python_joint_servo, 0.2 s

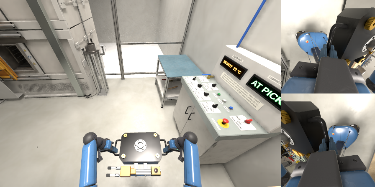R joints 13 -5 106 30 -105 -7, 405 -179 125, 1 49 -87, 2 -87 -49, 12. L joints 14 -4 105 31 -105 -7, 405 181 121, 1 -50 -86, -2 -86 50, 12. Torso joints 845. Base. Head 0 42. Camera 120 1 927, 74 0 -67, 0 -100 0
right.servo_j([0.223, -0.079, 1.850, 0.521, -1.840, -0.114])
right.gripper.move(0.012)
left.servo_j([0.236, -0.077, 1.831, 0.534, -1.834, -0.128])
left.gripper.move(0.012)
torso.move(0.845)
base.move(0.000, 0.000, 0.000)
head.move(-0.002, 0.733)

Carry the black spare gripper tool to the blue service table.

right.servo_j([0.230, -0.083, 1.872, 0.525, -1.858, -0.111])
right.gripper.move(0.000)
left.servo_j([0.247, -0.077, 1.849, 0.540, -1.859, -0.124])
left.gripper.move(0.000)
torso.move(0.846)
base.move(0.033, 0.000, 0.000)
